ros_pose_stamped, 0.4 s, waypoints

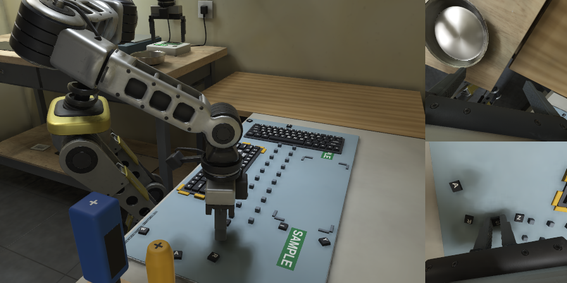R 174 -586 30, 0 0 -100, 38 93 0, 16. L 279 316 236, 0 0 -100, 87 -50 0, 110. Base. Camera -3 -1070 452, 29 86 -43, 95 -32 0
right_pose: {position: {x: 0.1736, y: -0.5863, z: 0.0295}, orientation: {x: -0.191, y: -0.982, z: -0.001, w: 0.001}}
right_gripper: {position: 0.0159}
left_pose: {position: {x: 0.2787, y: 0.3158, z: 0.2358}, orientation: {x: -0.865, y: -0.502, z: 0.001, w: 0.001}}
left_gripper: {position: 0.1100}
base: {forward: 0.0000, left: 0.0000, turn_left: 0.000}

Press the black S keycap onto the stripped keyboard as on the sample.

right_pose: {position: {x: 0.2450, y: -0.4490, z: 0.0419}, orientation: {x: -0.276, y: -0.961, z: 0.001, w: -0.001}}
right_gripper: {position: 0.0150}
left_pose: {position: {x: 0.2786, y: 0.3160, z: 0.2358}, orientation: {x: -0.865, y: -0.502, z: 0.001, w: 0.001}}
base: {forward: -0.0001, left: 0.0000, turn_left: 0.000}
